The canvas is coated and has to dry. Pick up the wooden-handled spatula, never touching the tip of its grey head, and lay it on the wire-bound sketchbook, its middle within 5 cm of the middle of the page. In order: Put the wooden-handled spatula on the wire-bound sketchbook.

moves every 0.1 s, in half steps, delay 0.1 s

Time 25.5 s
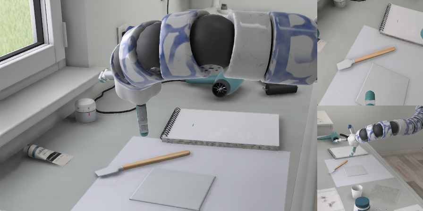C519 R487580496497552586592535481142t500418647i571541647m429541647e554541421

R502498498
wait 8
Rt500501500i499500500m501500500
R504500502500494498500t500512500i490494500m510494500
R506502504500488494500
R508506508502480490500t500511499i491495499m509495499
R508508512501474486500t500507499i491495499m509495499
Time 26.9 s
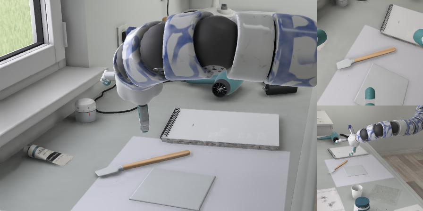C519 R488581496495552585593533485126t500429647i561535647m439535647e556541420

R509510516501466484500t500506500i490495500m510495500
R511512518501462480500t500505500i490494500m510494500
R511516514501458478500t500506500i489494500m511494500
R511512518503458478500t500507500i490494500m510494500
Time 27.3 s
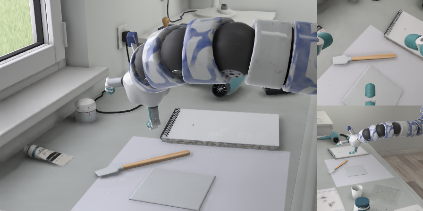C519 R488583499485553584597524502107t500436647i552530647m448530647e562544418

R511514516503456478500t500508500i490494500m510494500
R511514516501456480500t500508500i490494496m510494496
R511514516501458480500t500508500i490494493m510494493
R509512516501458480500t500509500i489494488m511494488e530526503
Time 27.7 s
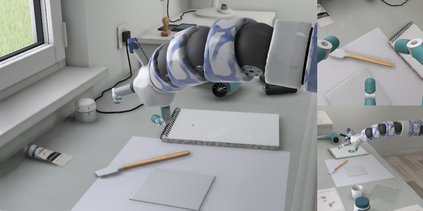C519 R489586502472555579596511527083t500445647i540523646m460523646e569544416

R509512516501458478500t500510499i489494489m511494489e529546513
R509508516501456478500t500512494i496497494m504497494e527546519
R505504516503452478500t500512490i496498497m504498497e525530523
R507508514503454478500t500512488i497498499m503498499e517508523
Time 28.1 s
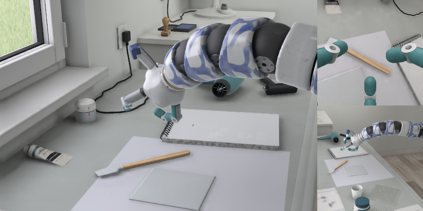C519 R491589505459560569585498553053t500459643i527516634m473516634e574549418

R509510514503456478500t500510493i500500499m500500499e511500526
R506512512501458478500t500504500i494497497m506497497e507504532
R507510514501458478500t500497502i499499500m501499500e506506538
R507508518501458478500t500500497
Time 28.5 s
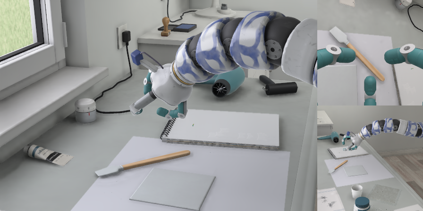C519 R491591507450565558567487573042t500470636i524514632m476514632e576550422

R507510516501458478500t500502496
R507510516501456478500t500502498i498499499m502499499
R509512514501456478500t500505498i491495495m509495495e492492548
R509512516501456478500t500501499i498499499m502499499
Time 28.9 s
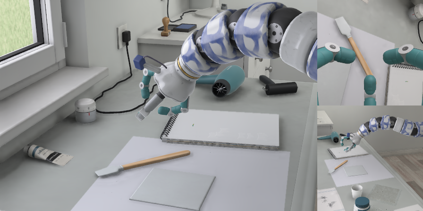C519 R492594510446571545544478587040t500470633i523513632m477513632e576550429

R507510516501458478500t500501500i503502502m497502502
R507512516499458478500i506503503m494503503
R507512518499458478500
R507514516499458478500
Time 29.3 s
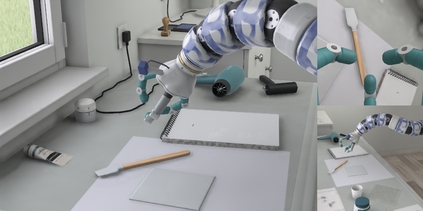C519 R493597513446578532518474595040t500471633i524514633m476514633e574550439

R507512518501458478500
R505512516501458478500
R505514514499458478500
R505518514499458478500
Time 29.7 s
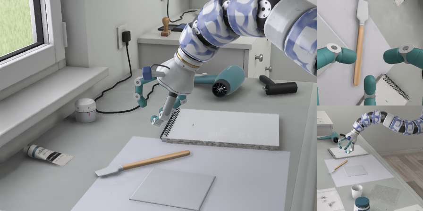C519 R493599516451585520490472595041t500471633i525514633m475514633e572550451

R502518510499460480500
R500514510499466482500e482486557
R500510508499474486500e482480543
R500508502500482490500e483480529
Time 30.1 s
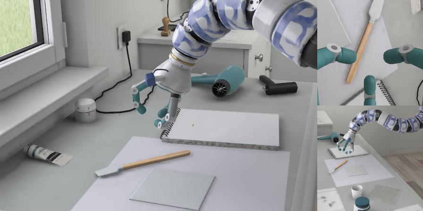C519 R494603518458590510465474590041t500471633i525514633m475514633e569549462

R500504500500488494500
hold
hold
R500496498
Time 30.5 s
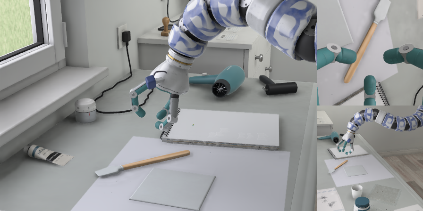C519 R493604518461592507458476588041t500471633i525514633m475514633e567546465

hold
hold
hold
R502496498
R504494496
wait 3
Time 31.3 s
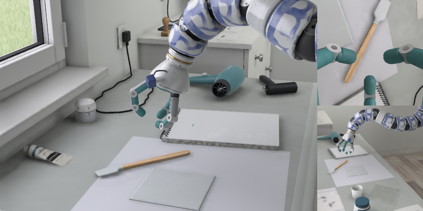C519 R494604518461592507458476588041t500471633i525514633m475514633e567546465

R492510506500500498500
R482526513498500496500
R473544521496500492500
R469560525496500490500
R469572525494500488500
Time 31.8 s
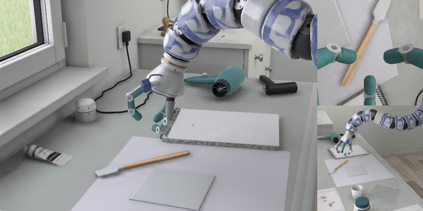C519 R491608519463593506458478588041t500471633i525514633m475514633e566546470

R471582521494500488500
R481578519494502488500
R489572514496502492500e487506573
R496556510
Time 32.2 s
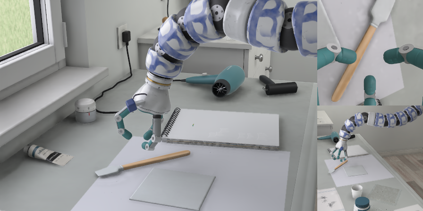C519 R485622523470595503457484589041t500471633i525514633m475514633e562545485

R500542502498500500500
R502520502
hold
R502502498
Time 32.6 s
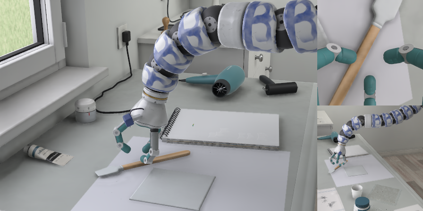C519 R484630525472596502457486589041t500471633i525514633m475514633e561547492

hold
hold
hold
R502500498e497490516
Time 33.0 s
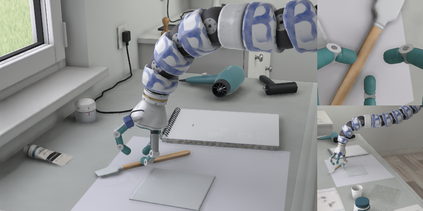C519 R484631525472596502457486589041t500471633i525514633m475514633e561547492

R502506500e501484524
R502508500500500500500
R500510498
R502512496e499482530
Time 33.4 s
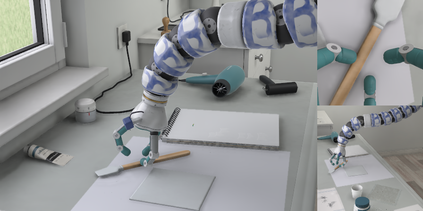C519 R484632525472596502457486589041t500471633i525514633m475514633e561545494

R502512500e499480534
R502510500e499476536
R502510498e497478532
R502498498e500502502
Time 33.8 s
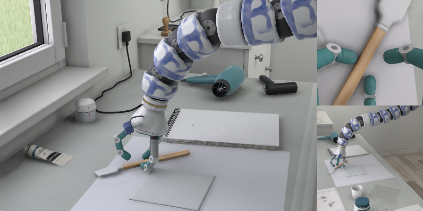C519 R484634525472596502457486589041t500472632i525514633m475514633e561542498

Re500508496
hold
hold
hold
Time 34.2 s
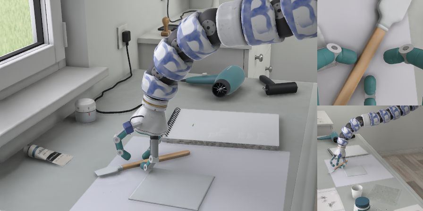C519 R484634525472596501457486589041t500472632i525514633m475514632e561542499

hold
R502496498t500506500i495498500m504498500
R502494498
Rm504498500
Rt500503500i496497500m504498500
Rt500502500i496497500m504498500
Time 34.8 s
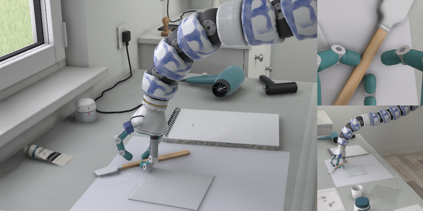C519 R484634525472596501457486589032t500477633i521512633m479512633e561543498

R502498500t500502500i496497500m504497500
Rt500503500i495498500m504497500
Rt500504500i495498500m504497500
R502498498t500504500i495498500m504498500
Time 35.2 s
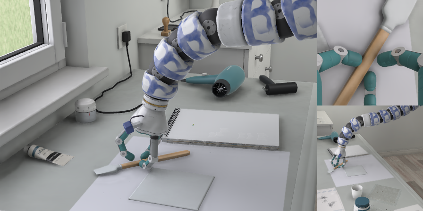C519 R484634525472596501457486589023t500480633i516509633m483510633e561543498

Rt500498500i496497500m505497500
R502500498i496496499
Ri496496499m505497499
Ri501500499m505497499
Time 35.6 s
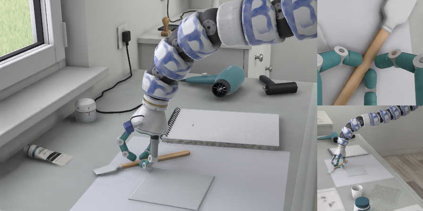C519 R484634525472596502457486589017t500479633i512508633m487508633e561543498

Rm505497500
Rm504497500
Rm504496499
Rm505496499
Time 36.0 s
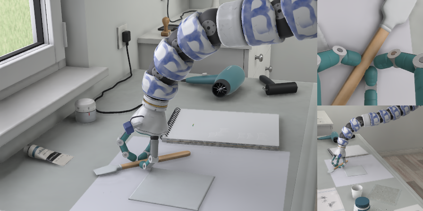C519 R484634525472596501457486589015t500478633i512507632m492506634e561543498

Rm505496499
Rm505496499
Rm505495498
Rt500503499m502497498
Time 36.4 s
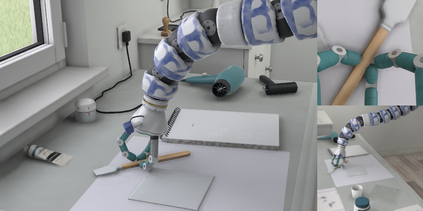C519 R484634525472596501457486589014t500477633i513508632m495505634e561543498

Rt500507497i495497497m505495494
Rt500510495i491495494m509492491
Rt500511494i490494493m511491489
Rt500511495
Rm510490490
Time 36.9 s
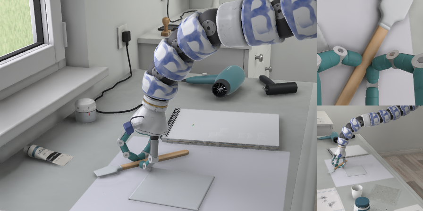C519 R484634525472596501457486589010t500479633i510506631m497506633e561543498

hold
Ri491494494
hold
hold
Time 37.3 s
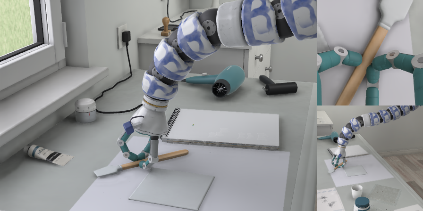C519 R484634525472596501457486589010t500479633i510507631m497506633e561543498

R504484500e503484514
R508472504e508480512
R519456517502500502500e520488497
R527450527504498506500e527502481
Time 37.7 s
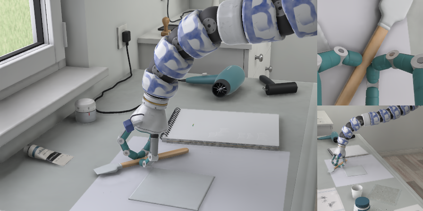C519 R484633526472596502457486589010t500479633i510507631m497506633e562541499

R538450545506500508500e535510473
R546458552506500510500e535516473
R552464560508500510500
R556472560508500510500
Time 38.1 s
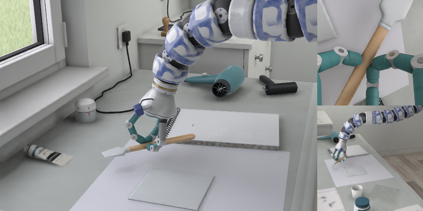C519 R490624532468595504457482588010t500479633i510507631m497506633e567542494

R561474566508500510500
R558482560506502508500
R550486550
R539492536504500502500
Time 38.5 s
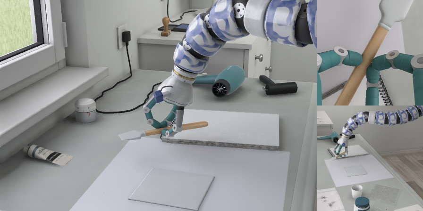C519 R499620544462592508458475588010t500479633i510507631m497506633e573545492

R535492533
R533494529
R535494529
R535496529
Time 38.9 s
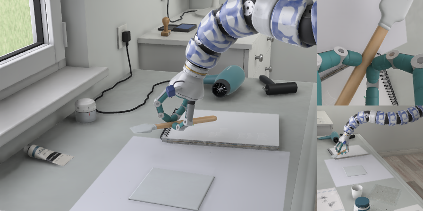C519 R505619551462592509458474587010t500479633i510507631m497506633e576545493

R533494529e534466541
R533494527e538454551
R533492529500500500500e540456552
R537488535500500500500e542464554
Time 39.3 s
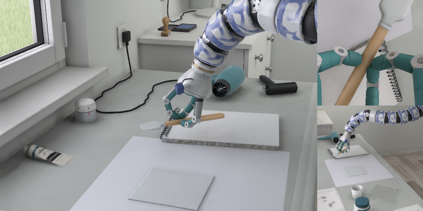C519 R510619555462592509459474587010t500479633i510507631m497506633e579544497

R544484540498500498500e542470558
R562494550496500494500e549480572
R578506559492500490500e555490582
R591516564490500488500e562494600
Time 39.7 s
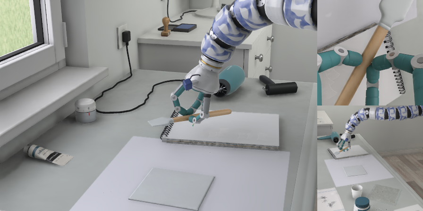C519 R517619561464593508458476588010t500479633i510507631m497506633e585539505

R589522563490500488500
R576528551490500490500
R562534544494500492500
R541534524
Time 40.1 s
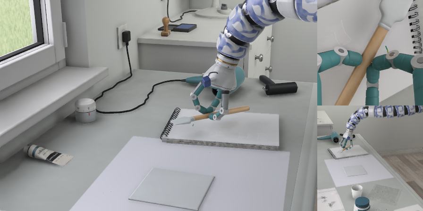C519 R532623573470595503457483589010t500479633i510507631m497506633e595538521

R525530515498500498500
R508518504
hold
hold
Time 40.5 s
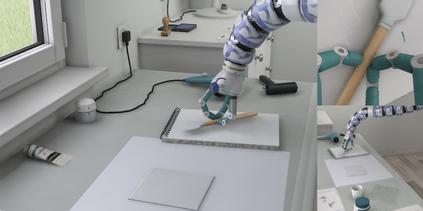C519 R537629577472596501457486589010t500479633i510507631m497506633e599539528

hold
R508492500
R514488503
R524488507
